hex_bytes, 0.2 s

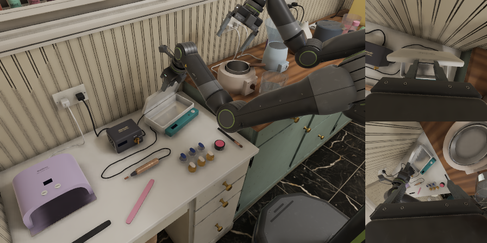R 190 415 927, -52 83 -21, 84 54 6, 110. L -67 584 868, -36 88 30, 64 0 77, 40. Camera 758, 0 67 74, 100 1 0

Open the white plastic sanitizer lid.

8018017FF8008008010009587FD85E7F68317FFAA1
